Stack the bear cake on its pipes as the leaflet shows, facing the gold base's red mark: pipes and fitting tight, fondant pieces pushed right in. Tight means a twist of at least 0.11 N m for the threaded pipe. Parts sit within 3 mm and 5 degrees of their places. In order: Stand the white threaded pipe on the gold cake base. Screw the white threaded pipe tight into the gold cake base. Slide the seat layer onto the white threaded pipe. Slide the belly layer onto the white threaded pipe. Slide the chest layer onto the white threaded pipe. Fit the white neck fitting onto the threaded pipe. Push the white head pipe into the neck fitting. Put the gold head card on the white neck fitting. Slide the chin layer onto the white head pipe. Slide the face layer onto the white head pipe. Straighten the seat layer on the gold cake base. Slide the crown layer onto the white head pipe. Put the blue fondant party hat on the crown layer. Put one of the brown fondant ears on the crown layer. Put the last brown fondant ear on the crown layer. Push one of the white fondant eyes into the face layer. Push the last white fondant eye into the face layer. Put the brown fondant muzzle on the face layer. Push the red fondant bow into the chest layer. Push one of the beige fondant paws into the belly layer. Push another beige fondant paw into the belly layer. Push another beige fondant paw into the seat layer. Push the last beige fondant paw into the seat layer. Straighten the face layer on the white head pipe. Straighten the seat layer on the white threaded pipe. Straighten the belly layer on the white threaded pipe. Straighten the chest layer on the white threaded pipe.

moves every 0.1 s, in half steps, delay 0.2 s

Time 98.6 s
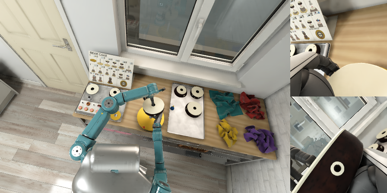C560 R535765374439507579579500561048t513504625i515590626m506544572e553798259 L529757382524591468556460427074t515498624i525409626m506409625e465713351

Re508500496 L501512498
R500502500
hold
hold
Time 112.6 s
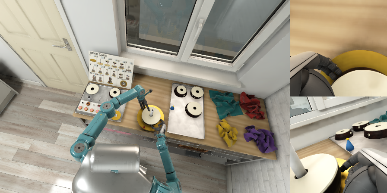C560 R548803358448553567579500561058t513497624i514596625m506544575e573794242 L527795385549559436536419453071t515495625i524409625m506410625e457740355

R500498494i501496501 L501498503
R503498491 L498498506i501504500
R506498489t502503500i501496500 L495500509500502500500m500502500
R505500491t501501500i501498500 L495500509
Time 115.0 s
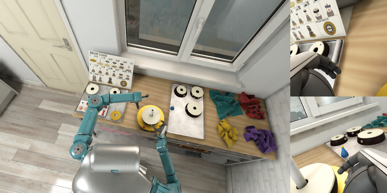C560 R550795353452553570583500556047t515505625i516589626m506544574e574794239 L501786392516597480560474424079t515500625i524406625m506406625e438728361

hold
hold
hold
hold
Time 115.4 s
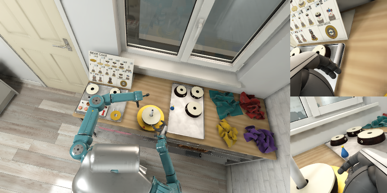C560 R550795353452553570583500556048t516504625i516589626m506544574e574794239 L501786395514597481560476424079t515500625i524406625m506406625e440727361

B502498499
B507493496
B513486493
B521480489
B527473485
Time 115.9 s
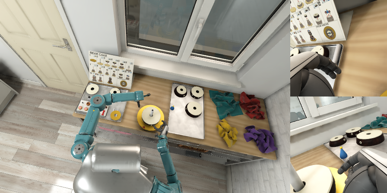C560 R553794353453553570583499556048t516504625i516589626m506544574e576794240 L505786395515597481560476423079t515500625i524406625m506406625e442727361

B533467482
B538463480
B541459478
B543456476
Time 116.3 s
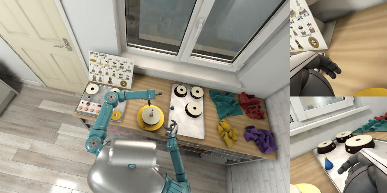C560 R576794356457553573586500552048t516504625i516589626m506544574e591794241 L529786400513597481556476420079t515500625i524406625m506406625e463727368

B545454475
B547453474
B547454475
B545455476
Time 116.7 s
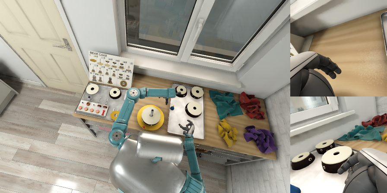C560 R611795357462553576589500545048t516504625i516589626m506544574e617794242 L568786405512597480550476416079t515500625i524406625m506406625e498727378

B542457477
B538461478
B534466481
B530471484
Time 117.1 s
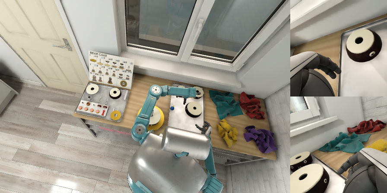C560 R646795356468553578592500538048t516504625i516589626m506544574e643794241 L607786407510597479543476413079t515500625i524406625m506406625e536727386

B524477487
B517483491
B510490494
hold
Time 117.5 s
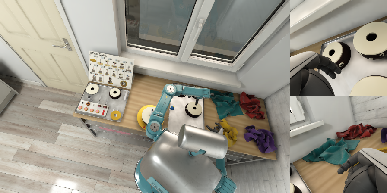C560 R668795355471553580594500534048t516504625i516589626m506544574e661794239 L631786407509597478539476411079t515500625i524406625m506406625e561727390

hold
hold
hold
hold
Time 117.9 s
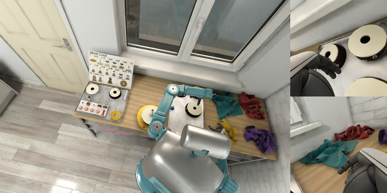C560 R670794354472553580594500533048t516504625i516589626m506544574e664794238 L633786407509597478538476411079t515500625i524406625m506406625e566727390

hold
R497500501 L500502500
R489502513502500501500 L502518501
R474504531504498501500 L504538499
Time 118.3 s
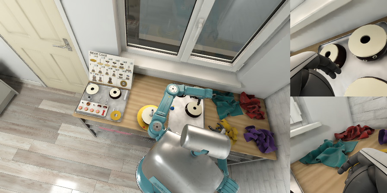C560 R670795354472553580594500533048t516504625i516589626m506544574e664794238 L634786407509597478538476411079t515500625i524406625m506406625e566727390

R451506555506496502500 L504548501
R429510574508494503500e454518569 L502542501
R419512584508494503500e450514575 L500526500
R422510582508494503500e467502573
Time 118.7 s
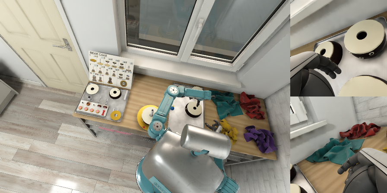C560 R662796363470550581594500535048t516504625i516589626m506544574e660797244 L634794407509597478538476411079t515500625i524406625m506406625e567731390

R439506563506496502500e482496555
R462504540504496501500 L500500500
R483504519
hold
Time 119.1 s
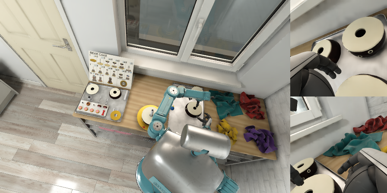C560 R647797378466546582592500538048t516504625i516589626m506544574e652798259 L634796407509597478538476411079t515500625i524406625m506406625e567733389

hold
R501500498
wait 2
L499500502
L497500501
hold
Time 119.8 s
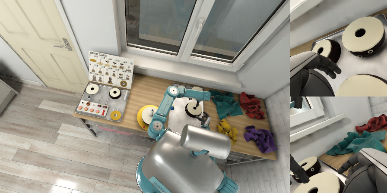C560 R646798380465545582592500539048t516504625i516589626m506544574e651798261 L634796407509597478538476411079t515500625i524406625m506406625e567733389

hold
hold
Re515496501
Re543484505
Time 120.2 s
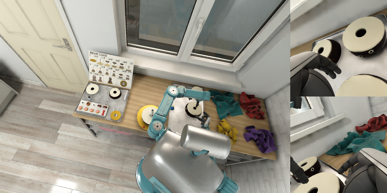C560 R646798379465545582592500539048t516504625i516589626m506544574e651798261 L634796407509597478538476411079t515500625i524406625m506406625e567733389

Re562474510
R502498501e566468513
Re565464515
Re558462516
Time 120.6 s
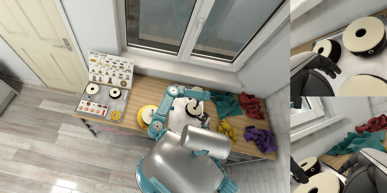C560 R646798380465545582592500539048t516504625i516589626m506544574e658795262 L634796407509597478538476411079t515500625i524406625m506406625e567733389

R503502499e536474511
R503502499500500500500e516488504
R500500500
hold
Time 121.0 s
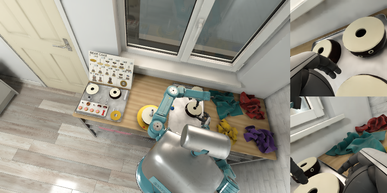C560 R646798379465545582592500539048t516504625i516589626m506544574e670788265 L634796407509597478538476411079t515500625i524406625m506406625e567733389

hold
L499510502
L499518502
L499530502
L500536500
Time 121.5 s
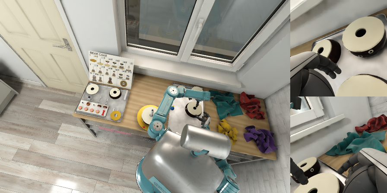C560 R646797379465545582592500539048t516504625i516589626m506544574e670788265 L634797407509597478539476411079t515500625i524406625m506406625e567734389

L500540500
R498502499 L500538500t500498500i500503500m500503500
L500528500t500493500i500509500m500508500
L499516502498500499500t500489500i500513500m500512500
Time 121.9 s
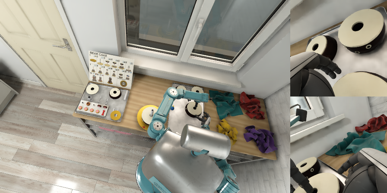C560 R646797380465545582592500539048t516504625i516589626m506544574e670788265 L634804407509597478539476411079t515500625i524406625m506406625e568737389

R499500502 L499506502497500497500t500489500i500512500m500512500
L499502502495500496500t500490500i500512500m500512500
L500502500494500498500t500498500i500501500m500501500
L500502500494500498500t500491500i500502500m500502499
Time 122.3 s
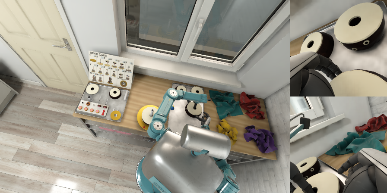C560 R646798380465545582592500539048t516504625i516589626m506544574e670788265 L634808408510597477538475411062t515493625i524417625m506416626e567739388

L500500500494500498500t501483499i499504499m500504498
L499500502494500498500i499507499m500506498
L499500504492500497500t501483499i499509500m500508499
L498498506489500494500
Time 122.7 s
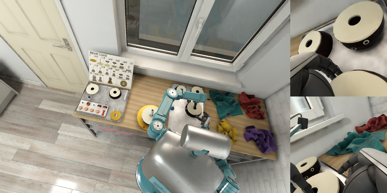C560 R646798380465545582592500539048t516504625i516589626m506544574e670788265 L634808407511596474538472412061t515493625i524417625m506416625e567740389

L497496508484500492500
L497496509478500490500e485496507
L495496509476500489500
L495496509476500489500
